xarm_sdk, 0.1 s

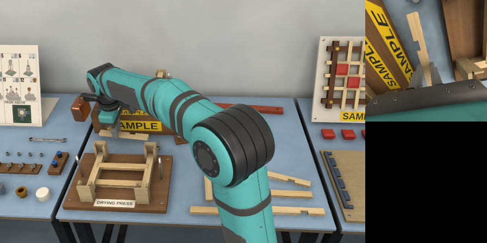R 694 389 56, 8 -2 -100, -97 23 -9, 19. Camera -200 213 802, 78 -5 -63, -8 -100 -2
arm.set_servo_cartesian([693.8, 388.7, 55.7, -175.1, 0.3, -103.5])
arm.set_gripper_position(149)

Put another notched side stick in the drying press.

arm.set_servo_cartesian([665.0, 399.2, 106.3, -175.1, 0.2, -126.5])
arm.set_gripper_position(85)
